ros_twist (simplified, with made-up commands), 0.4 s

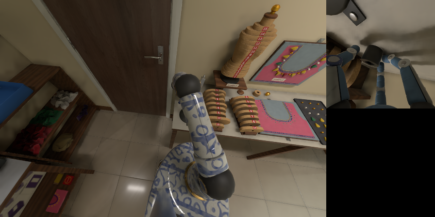R 626 145 24, 41 -46 -79, 75 67 0, 41, tips 0 -61 147, 10 6 147, -10 6 147. Base. Camera 6 174 744, 50 18 -85, 33 -94 0

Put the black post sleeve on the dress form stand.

twist: {linear: {x: 0.000, y: 0.000, z: 0.000}, angular: {x: 0.00, y: 0.00, z: 0.00}}
gripper: {position: 0.019}
thumb: {thumb_x: 0.000, thumb_y: 0.050, thumb_z: 0.007}
index: {index_x: -0.012, index_y: -0.007, index_z: -0.002}
middle: {middle_x: 0.012, middle_y: -0.007, middle_z: -0.002}
cmd_vel: {linear: {x: 0.000, y: 0.000}, angular: {z: 0.000}}
